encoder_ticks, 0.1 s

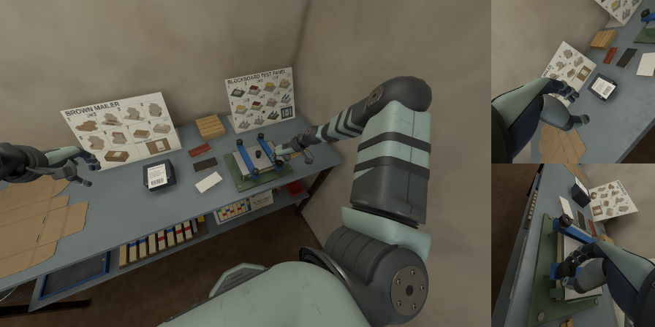R joints 128 39 -13 94 -28 -24 -81, 481 -348 104, -1 0 -100, 59 81 0, 23, tips 9 21 104, 22 57 105, 4 55 104, -8 34 49. L joints 161 47 36 118 50 -10 -34, 483 242 349, 1 0 -100, -99 17 -1, 36, tips 12 -15 104, 20 -63 105, 6 -63 105, -8 -34 55. Torso joints 819. Base. Head -23 53. Camera 122 -30 695, 56 -23 -80, -39 -92 0
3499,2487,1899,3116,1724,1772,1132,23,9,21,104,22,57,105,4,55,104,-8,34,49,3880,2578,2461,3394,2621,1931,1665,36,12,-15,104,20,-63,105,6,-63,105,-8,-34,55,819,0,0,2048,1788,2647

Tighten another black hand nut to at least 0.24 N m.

3559,2503,1909,3240,1832,1994,1276,8,16,49,93,18,43,100,4,43,99,-8,34,48,3877,2577,2460,3390,2619,1930,1663,35,12,-15,104,20,-63,105,6,-64,105,-8,-34,55,819,0,0,2048,1789,2647
